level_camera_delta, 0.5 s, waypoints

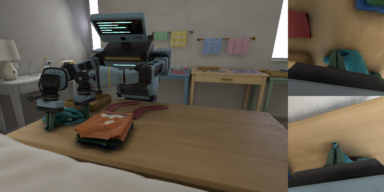R -435 338 686, -6 98 -20, -95 0 31, 6. L -312 339 819, -1 100 -1, -38 -2 -92, 2. Base. Camera 354, 0 27 96, 100 0 0

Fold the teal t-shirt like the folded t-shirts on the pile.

R500502500500500500499 L499502498500500500501 B500500500
